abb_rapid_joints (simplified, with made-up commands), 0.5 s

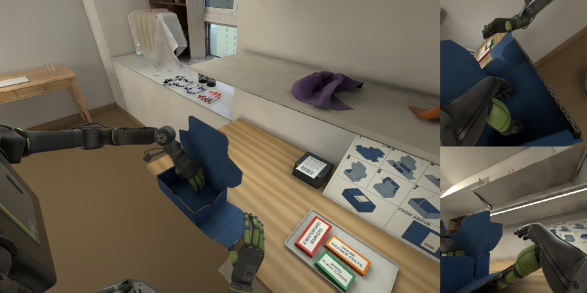R joints 2 15 16 80 132 -60 -73, 493 -248 941, 53 84 -14, 52 -19 83, 96, tips 15 -13 123, 21 106 124, 4 106 125, -13 107 121, -28 104 102. L joints 56 27 -62 84 78 -63 -39, 510 37 887, 8 0 -100, -14 99 -1, 61, tips 14 -8 124, 20 -85 125, 4 -84 125, -13 -85 122, -28 -87 109. Torso joints 457. Base. Camera 230 -463 1518, 53 59 -61, 75 -66 1
T_ROB_R: MoveAbsJ [2.3,14.6,16.2,80.0,132.5,-59.8,-73.3], v10, fine, tool0;
T_ROB_R: g_MoveTo 96.0;
T_ROB_R: Set_thumb [15.3,-13.3,122.6];
T_ROB_R: Set_index [21.1,105.6,124.1];
T_ROB_R: Set_middle [4.1,106.3,125.3];
T_ROB_R: Set_ring [-13.0,106.8,121.4];
T_ROB_R: Set_little [-28.3,104.0,102.4];
T_ROB_L: MoveAbsJ [56.1,26.9,-62.4,83.5,78.2,-63.2,-39.2], v10, fine, tool0;
T_ROB_L: g_MoveTo 61.4;
T_ROB_L: Set_thumb [13.7,-7.9,123.6];
T_ROB_L: Set_index [20.3,-85.2,124.8];
T_ROB_L: Set_middle [4.2,-83.5,125.1];
T_ROB_L: Set_ring [-12.5,-84.9,121.7];
T_ROB_L: Set_little [-27.8,-87.0,108.9];
Set_torso [457.0];
Set_base [0.0,0.0,0.0];

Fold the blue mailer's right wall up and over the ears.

T_ROB_R: MoveAbsJ [24.5,27.4,-4.2,64.2,124.5,-61.5,-39.8], v200, fine, tool0;
T_ROB_R: Set_thumb [15.4,-11.4,122.6];
T_ROB_R: Set_index [21.1,97.6,125.1];
T_ROB_R: Set_middle [4.1,101.3,125.3];
T_ROB_R: Set_ring [-13.0,100.8,121.4];
T_ROB_R: Set_little [-28.3,100.1,104.4];
T_ROB_L: MoveAbsJ [55.3,26.9,-62.6,83.0,78.0,-62.6,-39.8], v20, fine, tool0;
T_ROB_L: g_MoveTo 57.8;
T_ROB_L: Set_thumb [15.4,-12.3,124.2];
T_ROB_L: Set_index [21.0,-84.8,124.9];
T_ROB_L: Set_middle [4.2,-83.7,125.1];
T_ROB_L: Set_ring [-12.6,-85.2,121.9];
